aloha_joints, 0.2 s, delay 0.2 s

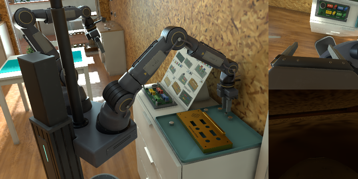R joints 11 43 -33 72 7 54 -3, 513 -498 865, 6 -4 -100, -57 -82 0, 24. L joints 1 -15 13 111 -11 71 -19, 336 211 1123, 27 -15 -95, -50 -86 0, 110. Torso joints 487. Base. Camera -556 -875 1493, 66 62 -43, 66 -75 -7
[0.018, -0.270, 0.223, 1.932, -0.186, 1.247, -0.333, 1.00, 0.200, 0.757, -0.576, 1.248, 0.120, 0.950, -0.052, 0.22, 0.487, 0.000, 0.000, 0.000]

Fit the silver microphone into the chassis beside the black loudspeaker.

[0.018, -0.271, 0.223, 1.932, -0.186, 1.247, -0.333, 1.00, 0.225, 0.796, -0.561, 1.261, 0.133, 0.893, -0.063, 0.22, 0.487, 0.000, 0.000, 0.000]
